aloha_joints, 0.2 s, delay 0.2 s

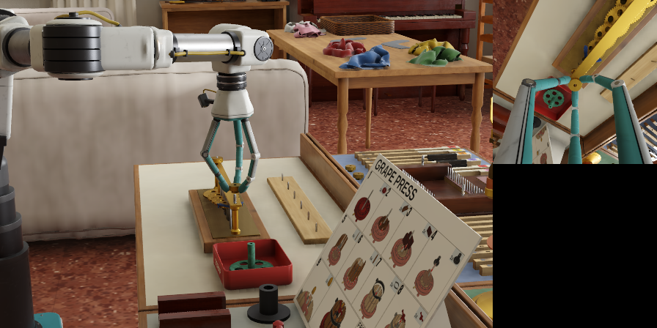R joints 117 75 -114 99 -86 85 -159, 500 -402 134, 0 0 -100, 100 3 0, 22, tips 0 -16 199, 14 9 199, -16 10 199. Torso joints 255. Camera 84 -1965 616, 26 93 -26, 96 -28 -2
[2.049, 1.305, -1.982, 1.726, -1.499, 1.486, -2.773, 0.12, 0.000, -0.016, 0.199, 0.014, 0.009, 0.199, -0.016, 0.010, 0.199, 0.255]

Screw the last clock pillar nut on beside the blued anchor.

[2.032, 1.304, -1.986, 1.725, -1.506, 1.466, -2.773, 0.04, 0.000, -0.011, 0.198, 0.004, 0.005, 0.196, -0.004, 0.004, 0.194, 0.255]
